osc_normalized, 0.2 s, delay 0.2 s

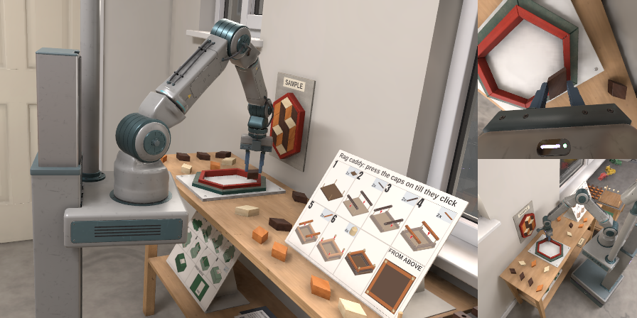R 482 332 83, -1 0 -100, 96 -29 -1, 38. Base. Camera -51 -1260 585, 28 92 -27, 96 -26 9

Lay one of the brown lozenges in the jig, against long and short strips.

[0.000, 0.000, 0.000, 0.000, 0.000, 0.000, 0.48, 0.000, 0.000, 0.000]
